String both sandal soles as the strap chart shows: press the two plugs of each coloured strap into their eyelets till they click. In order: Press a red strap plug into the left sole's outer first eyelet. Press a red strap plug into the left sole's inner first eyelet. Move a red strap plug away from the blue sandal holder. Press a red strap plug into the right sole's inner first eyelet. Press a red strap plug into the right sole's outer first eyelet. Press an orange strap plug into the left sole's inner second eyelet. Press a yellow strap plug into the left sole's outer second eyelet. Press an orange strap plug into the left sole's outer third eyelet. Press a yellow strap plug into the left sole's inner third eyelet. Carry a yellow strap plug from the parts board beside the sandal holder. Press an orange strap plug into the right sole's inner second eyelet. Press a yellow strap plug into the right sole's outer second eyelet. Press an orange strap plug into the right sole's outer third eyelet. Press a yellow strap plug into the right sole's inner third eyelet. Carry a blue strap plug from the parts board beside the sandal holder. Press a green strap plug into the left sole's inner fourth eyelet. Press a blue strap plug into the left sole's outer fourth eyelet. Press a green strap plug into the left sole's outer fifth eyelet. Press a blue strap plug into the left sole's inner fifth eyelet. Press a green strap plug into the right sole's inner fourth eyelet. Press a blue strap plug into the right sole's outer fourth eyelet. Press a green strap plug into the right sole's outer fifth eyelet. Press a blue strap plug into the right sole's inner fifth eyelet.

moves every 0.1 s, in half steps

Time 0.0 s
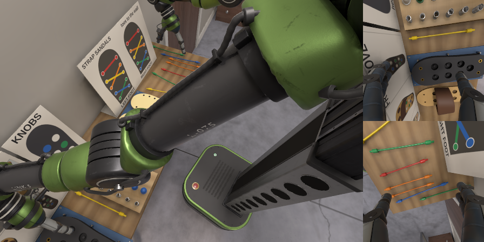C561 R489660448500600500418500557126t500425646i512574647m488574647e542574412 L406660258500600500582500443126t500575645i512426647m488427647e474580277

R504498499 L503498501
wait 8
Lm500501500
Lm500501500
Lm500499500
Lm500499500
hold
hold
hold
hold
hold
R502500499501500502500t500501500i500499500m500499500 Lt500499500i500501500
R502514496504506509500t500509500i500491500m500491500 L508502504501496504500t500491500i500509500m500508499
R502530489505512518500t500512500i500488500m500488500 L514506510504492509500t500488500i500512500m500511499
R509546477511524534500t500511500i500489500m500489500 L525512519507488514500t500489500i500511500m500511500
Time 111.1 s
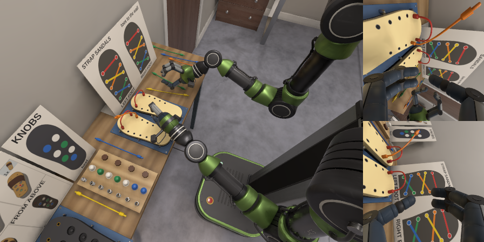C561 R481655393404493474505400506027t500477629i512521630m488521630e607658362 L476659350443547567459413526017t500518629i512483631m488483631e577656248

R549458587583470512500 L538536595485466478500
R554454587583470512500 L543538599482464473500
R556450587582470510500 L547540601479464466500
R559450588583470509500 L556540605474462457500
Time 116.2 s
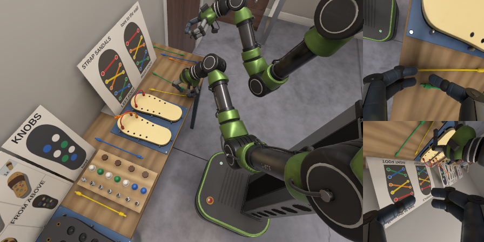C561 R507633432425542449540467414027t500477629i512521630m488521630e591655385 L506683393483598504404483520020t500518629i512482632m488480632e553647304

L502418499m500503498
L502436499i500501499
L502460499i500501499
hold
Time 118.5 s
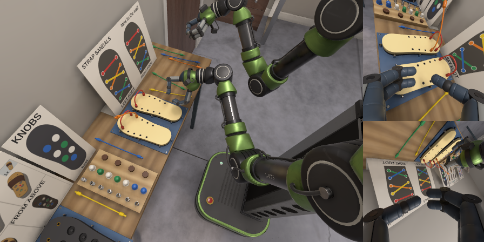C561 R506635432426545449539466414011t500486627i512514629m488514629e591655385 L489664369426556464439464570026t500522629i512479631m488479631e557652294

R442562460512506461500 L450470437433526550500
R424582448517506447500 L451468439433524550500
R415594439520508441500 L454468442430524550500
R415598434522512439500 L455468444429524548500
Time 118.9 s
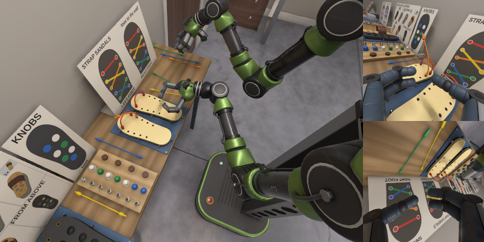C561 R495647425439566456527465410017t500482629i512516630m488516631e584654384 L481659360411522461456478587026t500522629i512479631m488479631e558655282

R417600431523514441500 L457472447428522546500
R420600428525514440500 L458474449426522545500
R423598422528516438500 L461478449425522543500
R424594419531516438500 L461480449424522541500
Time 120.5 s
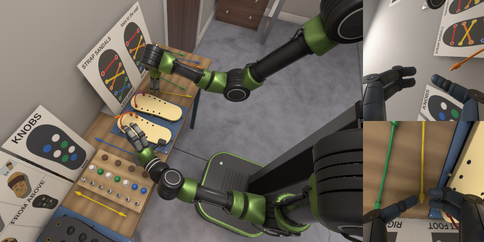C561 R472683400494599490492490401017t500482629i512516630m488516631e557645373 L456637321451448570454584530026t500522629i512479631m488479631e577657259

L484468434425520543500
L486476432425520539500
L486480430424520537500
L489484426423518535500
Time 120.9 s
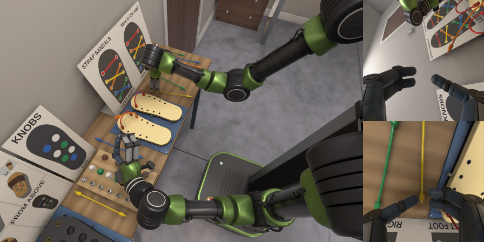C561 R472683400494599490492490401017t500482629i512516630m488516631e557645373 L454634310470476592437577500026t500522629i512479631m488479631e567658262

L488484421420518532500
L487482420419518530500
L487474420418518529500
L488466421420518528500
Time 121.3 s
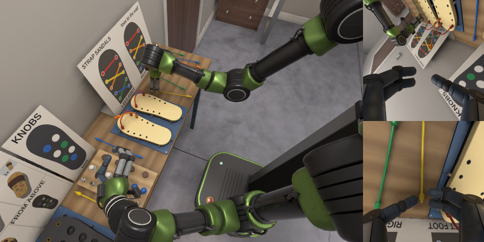C561 R472683400494599490492490401017t500482629i512516630m488516631e557645373 L452632296481517597423558474026t500522629i512479631m488479631e551657260

L491460433427516525500
L493458447440514521500
L498462465453512517500
L500468478467508512500
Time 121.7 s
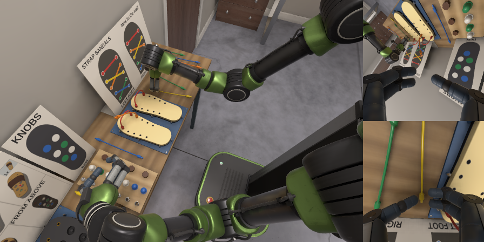C561 R472683400494599490492490401017t500482629i512516630m488516631e557645373 L450627287484547587414537464026t500522629i512479631m488479631e537654257

L501478490480506506500
L502488496491502504500
hold
hold
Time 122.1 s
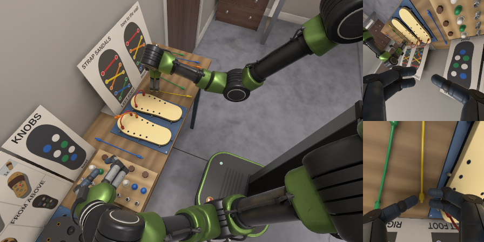C561 R472683400494599490492490401017t500482629i512516630m488516631e557645373 L450625286484552584413533463026t500522629i512479631m488479631e533653256

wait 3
R502498503 L502498503
L503498505
R502498503
hold
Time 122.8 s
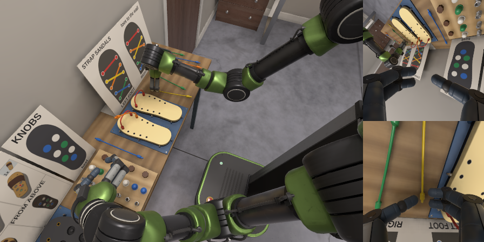C561 R472683400494599490492490401017t500482629i512516630m488516631e557645373 L450625286484552584413533463026t500522629i512479631m488479631e533653257

hold
hold
R507474510498498504500t500496500i500505500m500505500 L512510525493504500500i500501500
R515448522492498510500 L522520555485510503500t500495498i500504499m500504499
R534420547482494527500t500496500 L535534595476516504500t500497500i500503500m500503500
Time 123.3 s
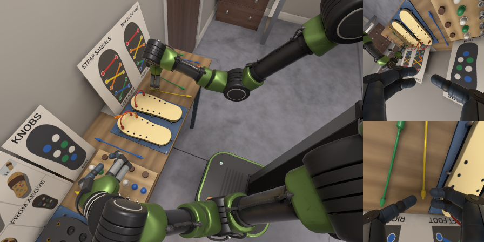C561 R473678402490599488493487401024t500479629i512520630m488520631e558645374 L452627291486556582412531464023t500520629i512481630m488480630e534653258

R556406568471490543500 L544542622468522507500t500496498i500503499m500503499
R573398579468488556500 L551548640464524507500t500491495i500508497m500508497
R580392576470486559500 L557552642461526510500t500499500i500501500m500501500
R580388569473486557500 L561552640462526511500t500495498i500504498m500504498
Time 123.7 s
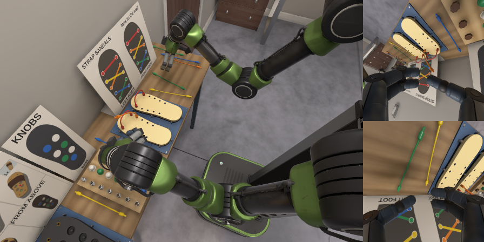C561 R484660414463588470507470405026t500478629i512521630m488521631e570650380 L460636314494572569406520472012t500515626i512485629m488485629e538655266

R580386562476486554500 L566552637463526510500t500503504i500498502m500498502
R581386559478488553500 L567554636465524512500
R580390555479490555500 L571554633465524512500
R573400547481490551500 L571558633465524512500
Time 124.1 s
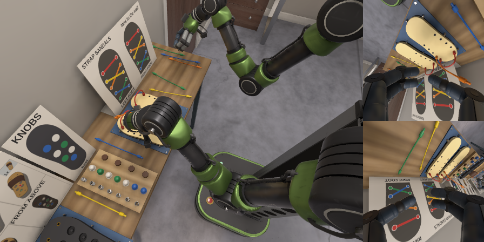C561 R496641424440567456524463410027t500478629i512521630m488521631e580652386 L472646337498585553402508483016t500517630i512484631m488484630e543655274

R563414537485492546500 L572556632465524512500t500501500i500499500
R547432524489494534500 L569558632465522512500
R534452515492496524500 L571558631464522515500
R519470507 L572556632464522515500
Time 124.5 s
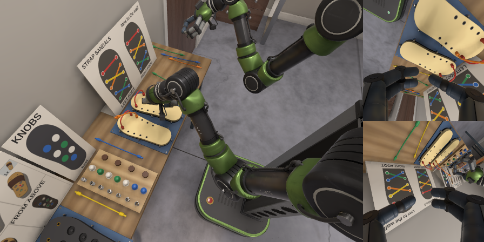C561 R504630429430552451534464413027t500478629i512521630m488521631e586653389 L483656359497594533400498495017t500518629i512483631m488484631e545654283

L577552632465522516500
L581548631466522518500
L585546626467522520500
L579540611469522518500
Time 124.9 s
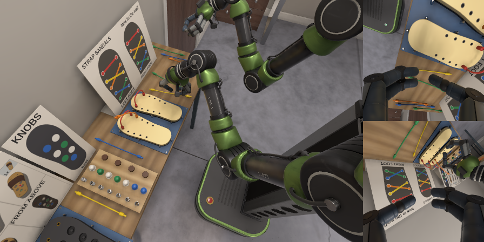C561 R504629429430550450535464414027t500478629i512521630m488521631e586653390 L497665381490599514401488509017t500518629i512483631m488484631e548650297

L570534590475518517500
L552530564482514512500
L538526542490510509500
L521518520
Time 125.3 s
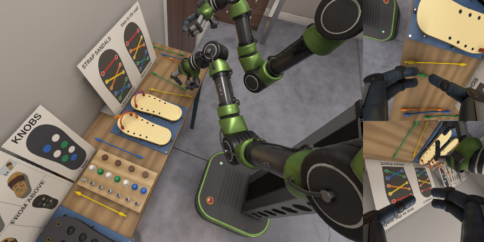C561 R504629429430550450535464414027t500478629i512521630m488521631e586653390 L505671393483598504403483519017t500518629i512483631m488484631e551646307

R501498497
L502500499500500500500
hold
L502498499
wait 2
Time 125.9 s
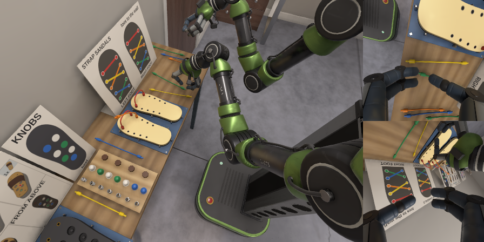C561 R504629429430550450535464414027t500478629i512521630m488521631e586653390 L506671393483598503403483519017t500518629i512483631m488484631e552645308

hold
R501498494 L499498496
R500498493 L500498493
hold
hold
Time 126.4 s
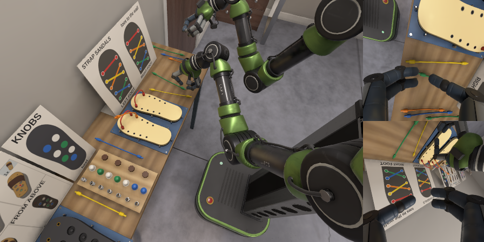C561 R504629429430550450535464414027t500478629i512521630m488521631e586653389 L506671393483598503403483520017t500518629i512483631m488484631e552646307

L501498497
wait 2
L502526499
L501554502
L503580501
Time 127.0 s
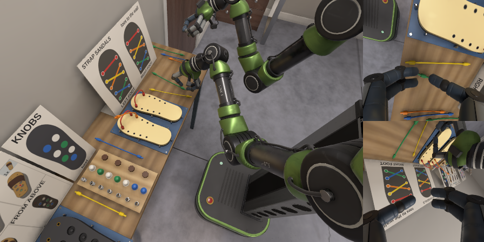C561 R504629429430550450535464414027t500478629i512521630m488521631e586653389 L506673393483598503403482519017t500518629i512483631m488484631e552646307

L502582499
L502570499
L501552497
L501534497
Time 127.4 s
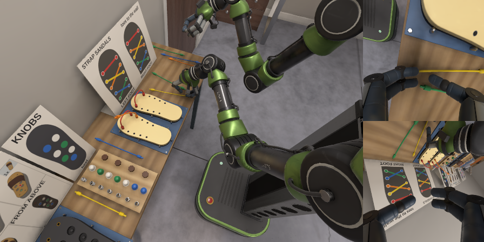C561 R504629429430550450535464414027t500478629i512521630m488521631e586653389 L506687393483598503403483520017t500518629i512483631m488484631e552647305

L501522497
hold
hold
hold
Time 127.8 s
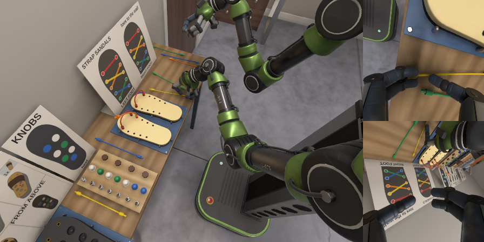C561 R504628428430550450535464414027t500478629i512521630m488521631e586653389 L506690393483598503404482520016t500518629i512484629m488484630e552647304

Li500499502
Lm500499501
hold
L503502498m500498501
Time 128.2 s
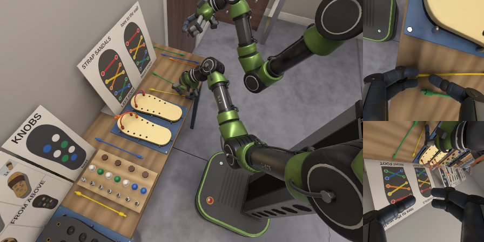C561 R504629428430550450535464414027t500478629i512521630m488521631e586653389 L506690393483598503403483520016t500518629i512484629m488484630e552647304

L507502496i500498503
L514502495
L522502493i500497503
L526502492
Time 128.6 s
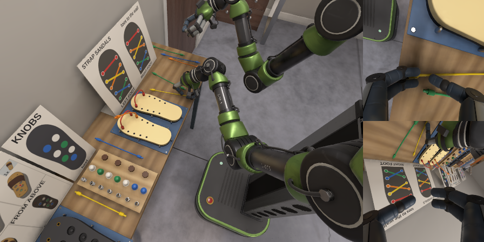C561 R504629429430550450535464414027t500478629i512521630m488521631e586653389 L508690393483598503403483519015t500518629i512486630m488485630e553647304

L524502493i500495503m500497502
L517500493i500494503
L509496496
L505486497500502500500i500494503m500496502
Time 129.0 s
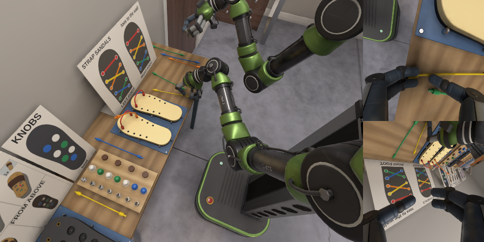C561 R504629429430550450535464414027t500478629i512521630m488521631e586653389 L510689392483598503403483520016t500518629i512485631m488484631e554648303

L503470498i500494503
L502450496
L502430496i500501499m500501499
L501420497i500503498m500502499
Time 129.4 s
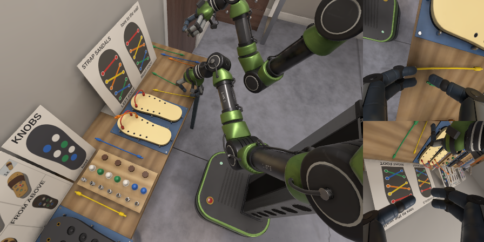C561 R504629429430550450535464414027t500478629i512521630m488521631e586653389 L510681392483598504404483520020t500518629i512480633m488481631e554648303

L501418497
L501436497
L501462497i500501499
hold
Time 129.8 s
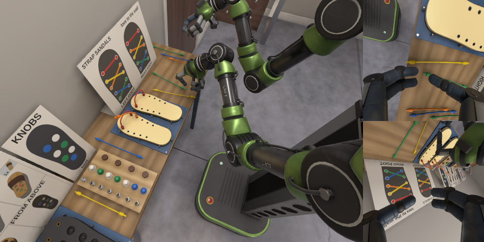C561 R504629429430550450535464414027t500478629i512521630m488521631e586653389 L510672392483598504404483520018t500518629i512483631m488483631e554647306

hold
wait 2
R501494497 L502494499
R502486499e498488501 L502486499e499488503
R501472497e498474501 L502472499e499472503
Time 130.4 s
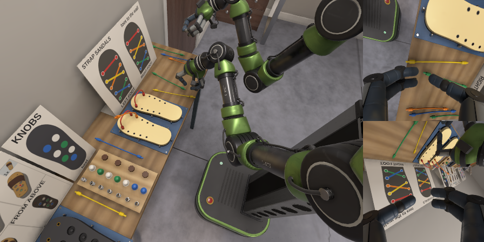C561 R504628429430550450535464414027t500478629i512521630m488521631e586652390 L510671392483598504404483520018t500518629i512483631m488483631e553646306

R501456497e500458500 L501458497e500458500
R502444496e498448504 L502444496e499448503
R502434496e496444508 L502434496e498444504
R503436498e497444507 L501436497e498444504
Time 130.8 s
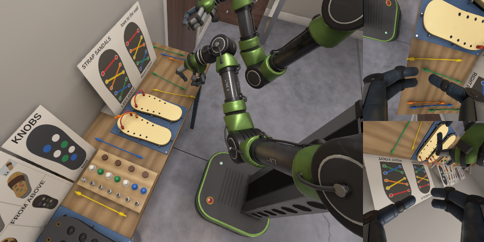C561 R504620429430550450535464414027t500478629i512521630m488521631e586645390 L510662392483598504404483520018t500518629i512483631m488483631e553638306

R501438497e496444505 L502440499e498444504
R501444497e499446503 L501444497e499446503
R501446497e500448500 L501448497e498446501
R502448496e500448500 L501448497e500446500
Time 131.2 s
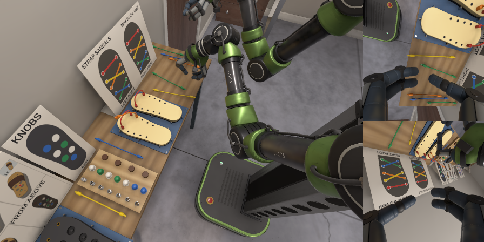C561 R504610429430550450535464414027t500478629i512521630m488521631e585635391 L510652392483598504404483520018t500518629i512483631m488483631e553629307

R502448496e500448500 L501448497e500446500
R502448496e500448500 L502448496e498446501
R501446497e498446501 L502446496e499446503
R501446497e498446501 L501446497e499446503
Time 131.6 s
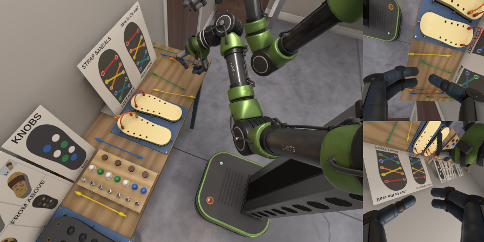C561 R504601429430550450535464414027t500478629i512521630m488521631e585626390 L510644392483598503404483520018t500518629i512483631m488483631e553620307

R501444497e498446501 L502446499e499446503
R501446497e500448500 L501448497e499446503
R502450496e502448499 L501452497e500448500
R502460496e506452494 L502460496e501450497
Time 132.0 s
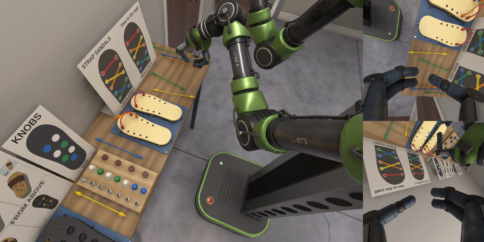C561 R504592429430550450535464414027t500478629i512521630m488521631e585617390 L510635392483598504404483520018t500518629i512483631m488483631e553611307

R502476496e506468494 L501474497e499466498
hold
L501496497
hold
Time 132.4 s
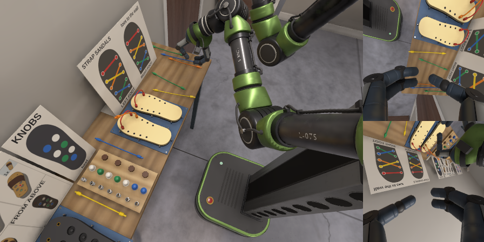C561 R504589429430550450535464414027t500478629i512521630m488521631e586614389 L510632392483598504404483520018t500518629i512483631m488483631e553607306

hold
hold
R502498496498502501500t500499500i500501500m500501500 L500496493502498499500t500501500i500499500
R498512494489510498500t500495500i500505500m500505500 L484496477507496496500t500505500i500496500m500496500
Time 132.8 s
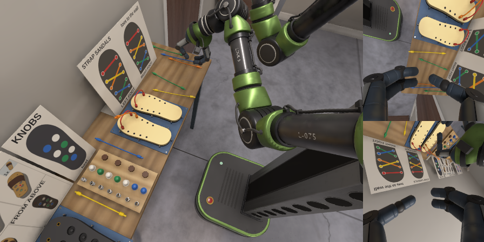C561 R504589429429550450535463414027t500477629i512521630m488521631e586614389 L510632392483599504403483520018t500518629i512483631m488483631e553607306

R496528491479522495500 L464494454512490489500
R494550484464538490500 L436492423519486482500
R494564480455552487500i500502500m500502500 L419488398525480476500t500501500
R494572477448560484500 L409486383528478474500
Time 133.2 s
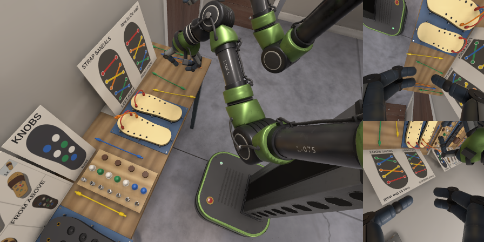C561 R503598427421544457513444418036t500473629i512526630m488526631e590616383 L500631380493599514401492510026t500522630i512479631m488479631e550611298

R497574478446562481500 L410484377531478474500
R500574478446562481500 L412484376531478474500
R503574479446562481500 L415484374531476474500
R502574477448564480500 L418484375532476476500
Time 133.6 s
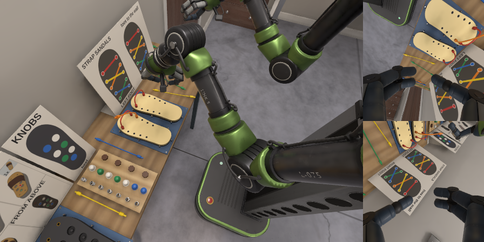C561 R502611424413542474479421442037t500473629i512526630m488526631e595618374 L485628359505595532400507496026t500522630i512479631m488479631e547615284

R502574474448564477500 L420484371532476476500
R501574473450566476500 L424482370533476478500
R502576470452566475500 L427482366534474479500
R502578467453566476500 L429482367534474482500
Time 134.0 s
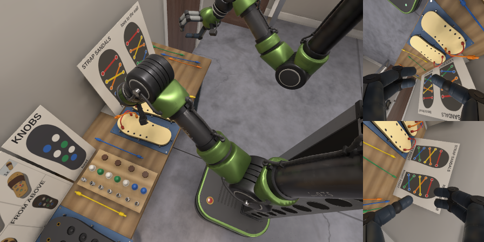C561 R502624420414550494452414481037t500473629i512526630m488526631e600618368 L472625338511585552404522485026t500522630i512479631m488479631e546616273

R502578467454566475500 L431482366534474482500
R502578467456566474500 L436482365535474484500
R502578467457566476500 L437484364535474484500
R502578467459568475500 L440484364536474485500
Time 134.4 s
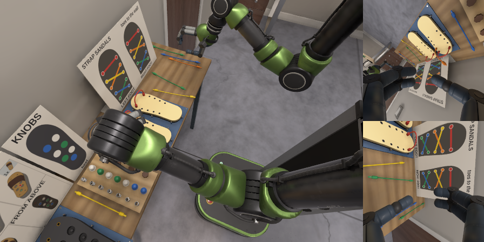C561 R502638415423563512441423524037t500473629i512526630m488526631e602619366 L460622315510571570410536476026t500522630i512479631m488479631e545617266

R504576466460568476500 L444484367534474487500
R504574466462568475500 L452486378533476488500
R505574468463568474500 L461488396528480491500
R506574467462570472500 L471490421522486493500
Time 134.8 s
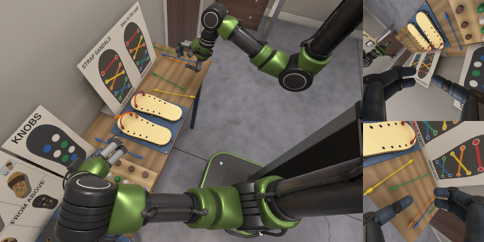C561 R503651409441577525448441562037t500473629i512526630m488526631e601618366 L451620296504556583416547473026t500522630i512479631m488479631e542616261

R509572467462572472500 L479492444514490495500
R513570465462572472500 L490496468508494497500
R514566464464572471500 L497498485
R516562463463570470500
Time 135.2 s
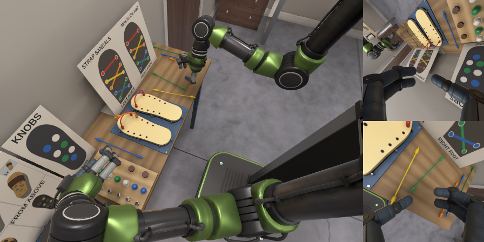C561 R505662404463589527470461587037t500473629i512526630m488526631e597618368 L449619290502552586418550472026t500522630i512479631m488479631e541616259

R516560460463570470500
R516558460463570470500 L503498501
R515556461464568469500
R514552464467562472500
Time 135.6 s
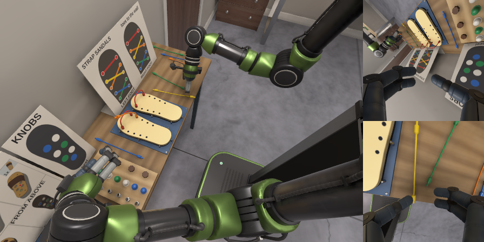C561 R508674396493599514508486599037t500473629i512526630m488526631e593618370 L449619290502552586418550472026t500522630i512479631m488479631e541616259

R510546469472552476500
R510542476480538482500
R507536486487526487500
R507524493
